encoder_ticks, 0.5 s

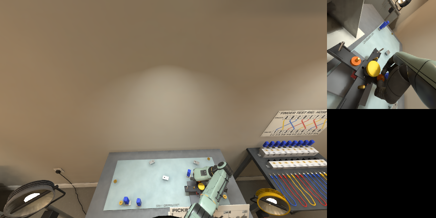R joints 39 23 61 34 -97 -134, 525 -228 93, 23 -6 -97, 0 100 -6, 9, tips 23 35 129, 24 74 130, 8 54 77, -13 51 68. Torso joints 803. Base. Camera 117 5 1038, 80 5 -60, 7 -100 0
2496,2315,2737,2430,944,528,9,23,35,129,24,74,130,8,54,77,-13,51,68,803,0,0,2048

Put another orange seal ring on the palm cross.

2496,2320,2708,2428,964,515,0,23,39,128,25,69,129,8,54,77,-13,51,68,803,0,0,2048
